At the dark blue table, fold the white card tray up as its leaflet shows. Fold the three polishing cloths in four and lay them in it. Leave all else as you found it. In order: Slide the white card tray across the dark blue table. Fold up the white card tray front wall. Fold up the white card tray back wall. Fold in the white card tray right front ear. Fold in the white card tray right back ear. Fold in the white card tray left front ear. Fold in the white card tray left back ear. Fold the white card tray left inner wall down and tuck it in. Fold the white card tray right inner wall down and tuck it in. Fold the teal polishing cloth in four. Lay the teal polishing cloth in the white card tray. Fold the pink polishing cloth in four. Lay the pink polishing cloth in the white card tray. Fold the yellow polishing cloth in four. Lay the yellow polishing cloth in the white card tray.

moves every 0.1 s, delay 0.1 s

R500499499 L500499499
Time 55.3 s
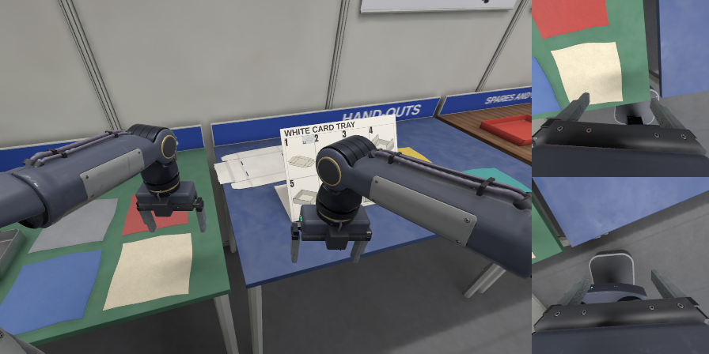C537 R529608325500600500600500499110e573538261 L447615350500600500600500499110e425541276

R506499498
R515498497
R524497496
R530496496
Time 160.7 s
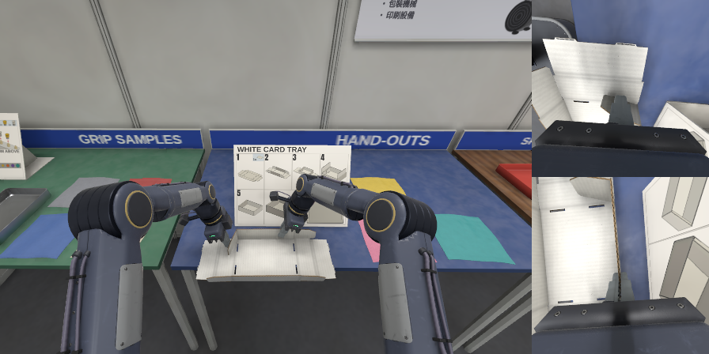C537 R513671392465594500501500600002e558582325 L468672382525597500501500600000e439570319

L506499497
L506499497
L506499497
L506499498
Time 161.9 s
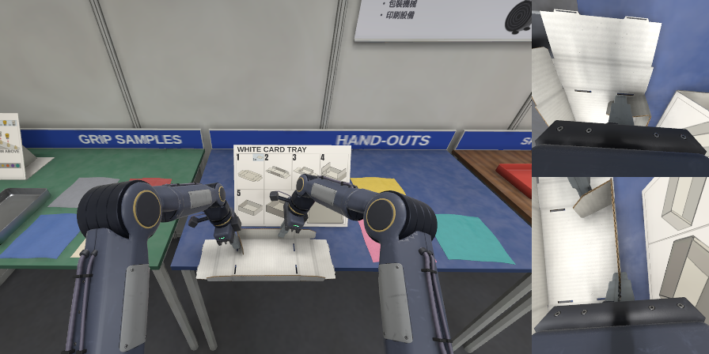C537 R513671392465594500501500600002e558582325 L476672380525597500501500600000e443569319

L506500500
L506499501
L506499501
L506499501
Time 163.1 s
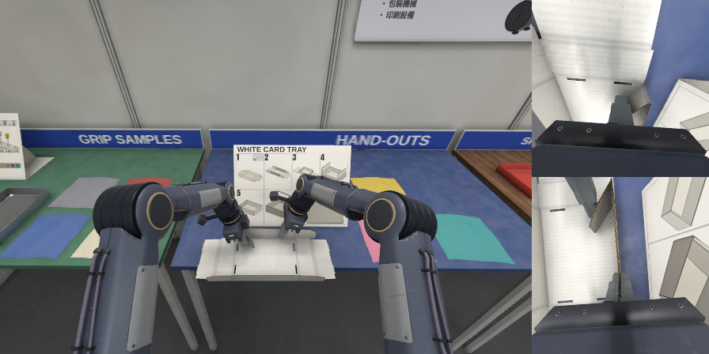C537 R513671392465594501501500600002e558582325 L482672382526597500501500600000e447571320

hold
L499499499
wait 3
L500500500
L501500501
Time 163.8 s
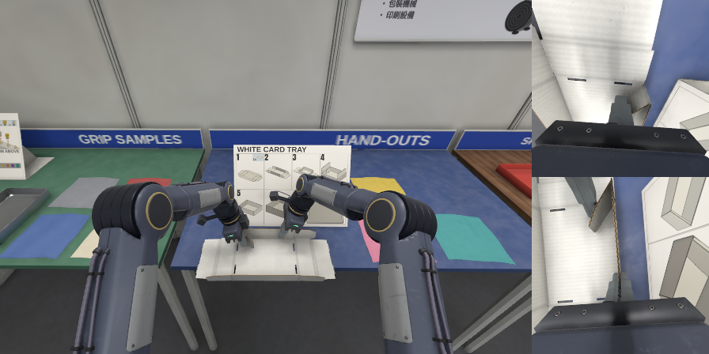C537 R513671392465594501501500600002e558582325 L482672382526597500501500600000e447571320

L503500502
L504499502500499500500
L504499502
L503499502
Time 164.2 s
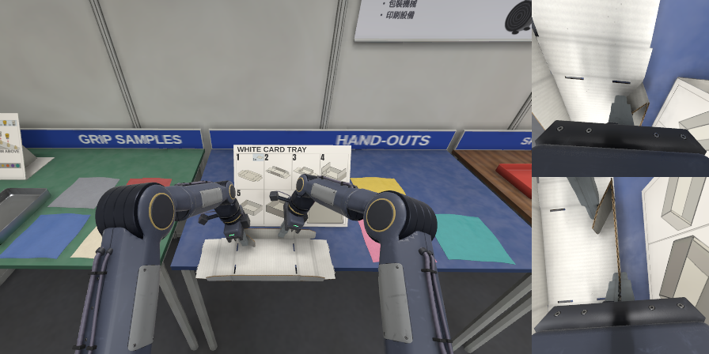C537 R513671392465594501501500600002e558582325 L482672383526597500501500600000e447572321

L503500502
L503500502
L503500502
L503499503
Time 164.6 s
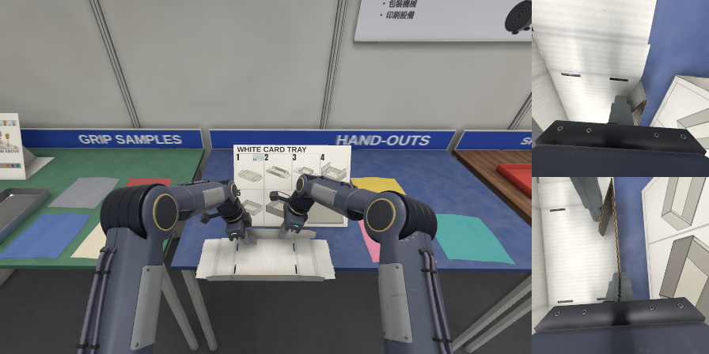C537 R513671392465594501501500600002e558582325 L484672385526597500500500600000e448573321

L503499503
L503499503
L502500502
hold
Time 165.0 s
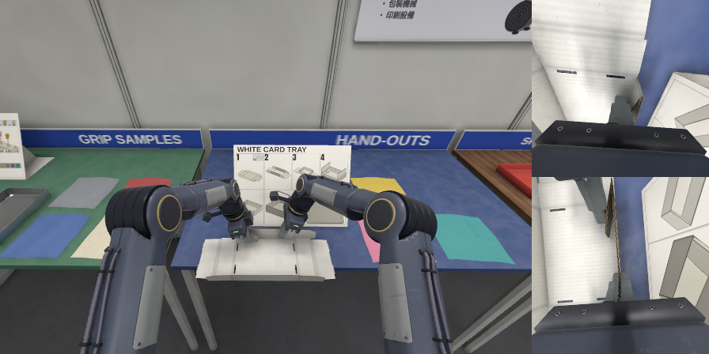C537 R513671392465594501501500600002e558582325 L485672386526597500500500600000e449574322

hold
hold
hold
L495498495
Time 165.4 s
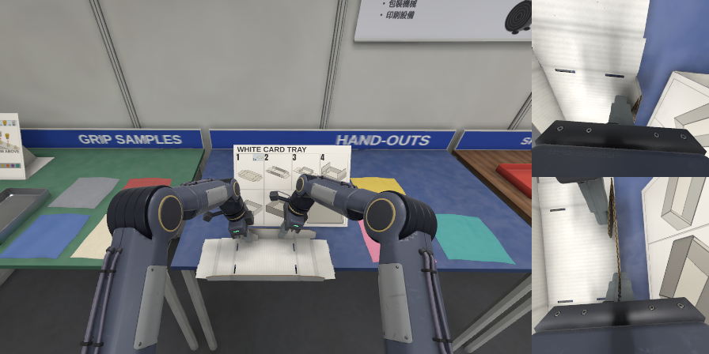C537 R513671392465594501501500600002e558582325 L485672387526597500500500600000e450574322

L491497490
L487496486500501499500
L486495485
L483493485
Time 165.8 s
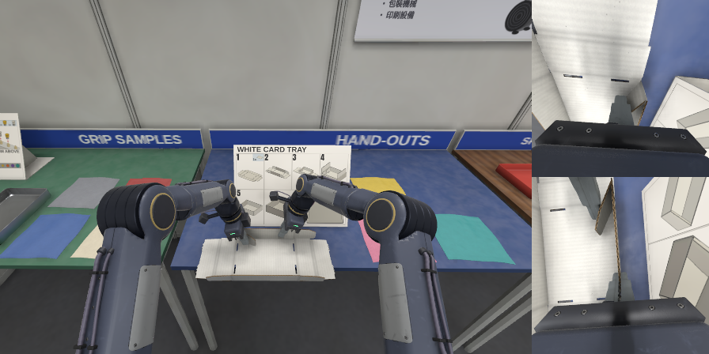C537 R512671392465594501501500600002e558582325 L482671383526597500501500600000e447571320

L481491485
L479490485
L479489484
L483488480
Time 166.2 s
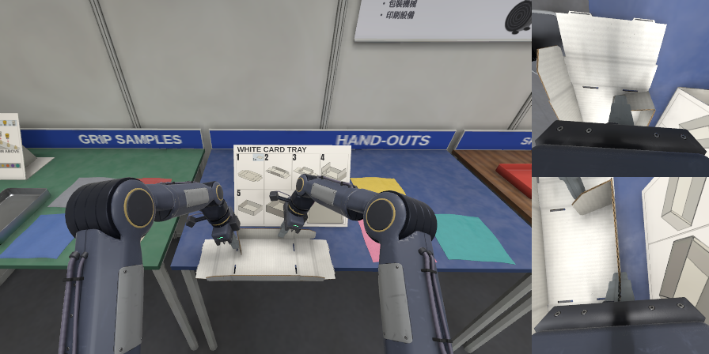C537 R512671392465594501501500600002e558582325 L474668377527596500501500600000e441565316

L487487475
L489487471
L490488471
L490488470
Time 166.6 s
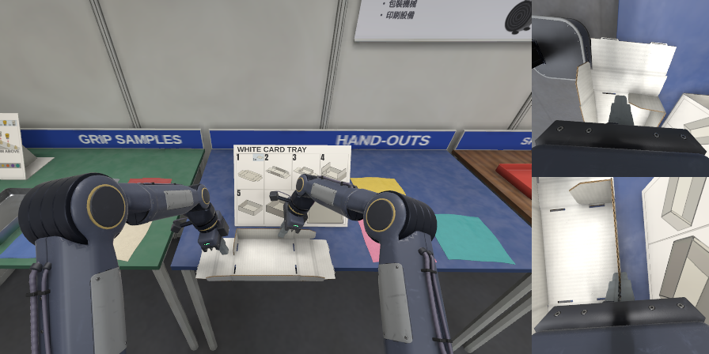C537 R512671392465594500501500600002e558582325 L467663367527596500501500600000e436557308

L491490470
L493494469
L495498468
L496500470
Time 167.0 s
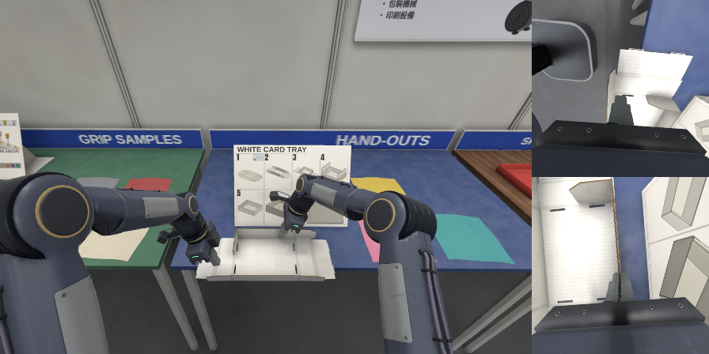C537 R513671392465594500501500600002e558582325 L464659355527596500501500600000e432550298

L497502472
L498508479
L499514488
L499519494
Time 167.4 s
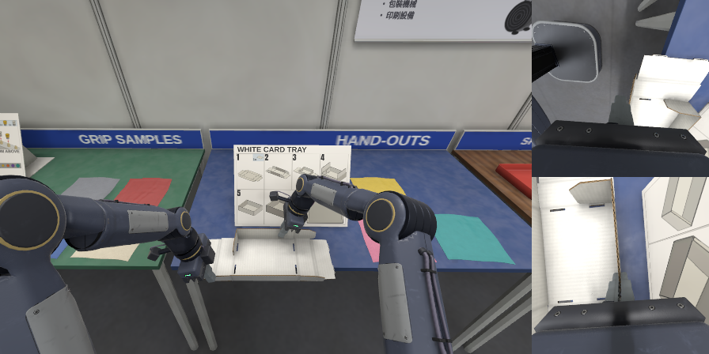C537 R513671392465594501501500600002e558582326 L462661344526596500501500600000e430547292

L500520497
L501518499
L500515500
L500509499e497506508
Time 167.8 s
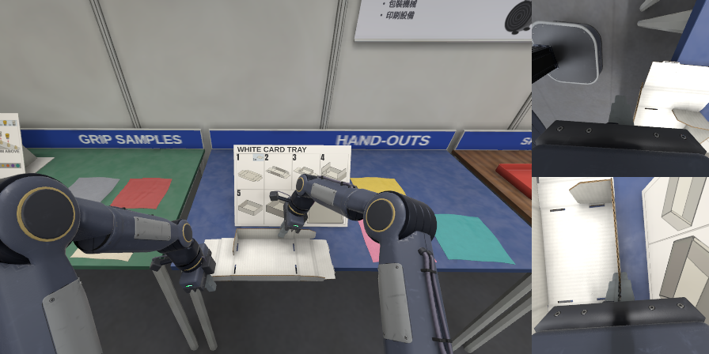C537 R513671392465594500501500600002e558582325 L462669342527596499501500600000e430550297

Le497503503
hold
hold
L500500501
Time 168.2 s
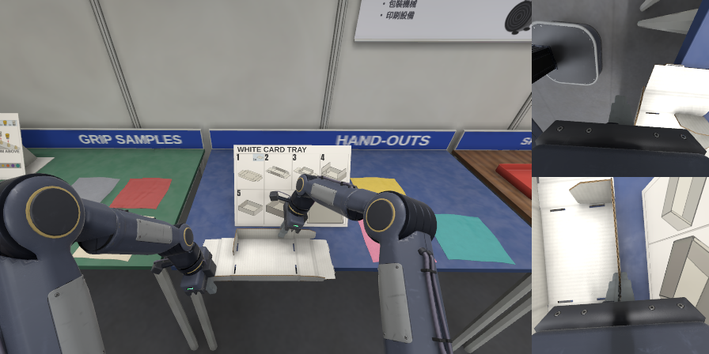C537 R513671392465594501501500600002e558582325 L462671342526596500501500600000e429552299

L500500503
L500500505
L500500505
L500500505
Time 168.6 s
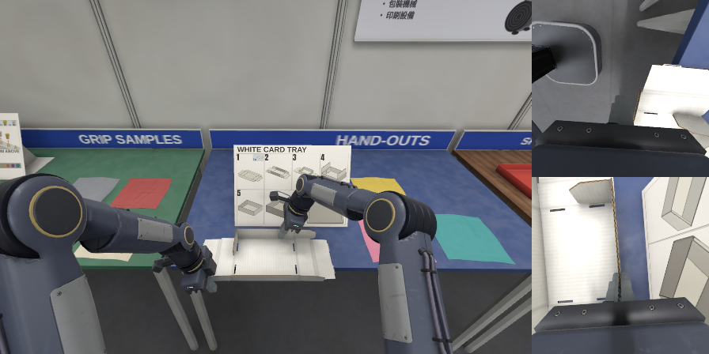C537 R513671392465594501501500600002e558582325 L462672344526596500501500600000e430552300

L501499505
L501499505501499501500
L500500505
L500500505
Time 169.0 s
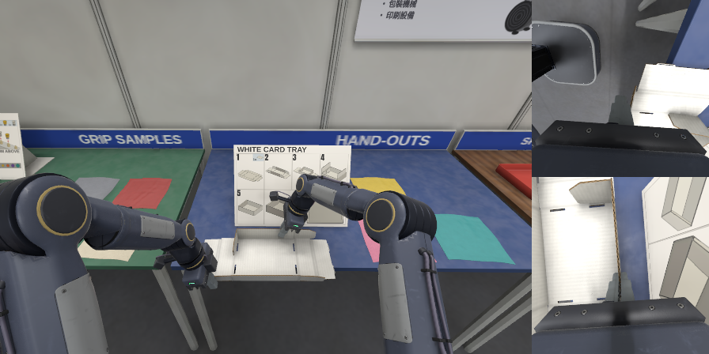C537 R513671392465594500501500600002e558582325 L462672346526597500501500600000e430553301

L500500505
L500500505
L500499505
L500499505
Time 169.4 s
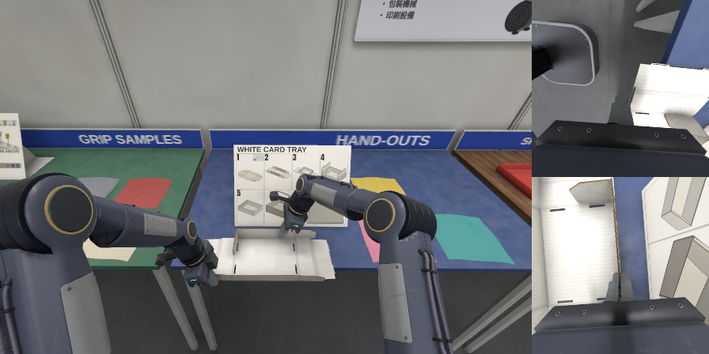C537 R513671392465594501501500600002e558582325 L462672349526597500501500600000e431554302

L501499505
L501500505
L501500505
L501500505
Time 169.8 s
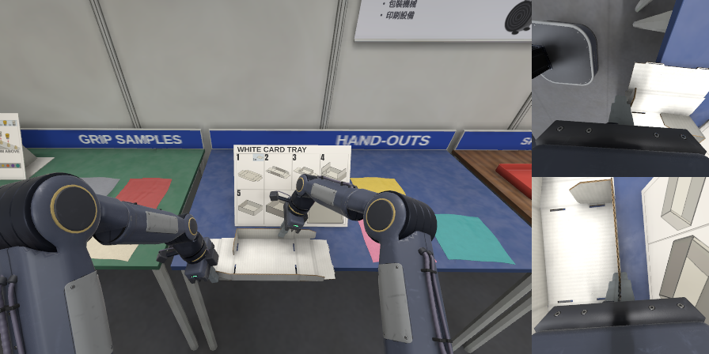C537 R513671392465594501501500600002e558582325 L462672351526597500501500600000e431554303

L502500505
L503499505
L503499505
L503500505
